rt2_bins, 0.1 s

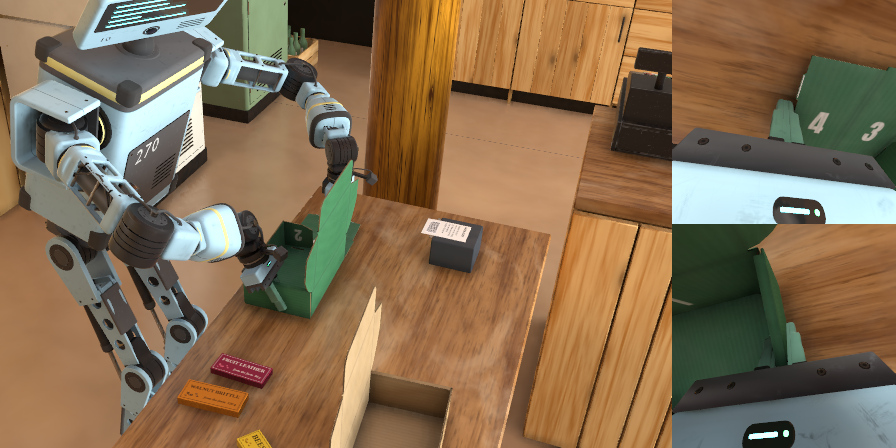R 480 -118 26, 48 6 -87, 5 -100 -4, 9. L 452 301 13, 0 0 -100, 4 -100 0, 0. Base. Camera 1094 -1428 1148, -30 79 -53, 93 37 4

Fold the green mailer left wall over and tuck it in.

0 128 128 128 128 128 128 245 128 126 128 128 127 129 254 128 128 128
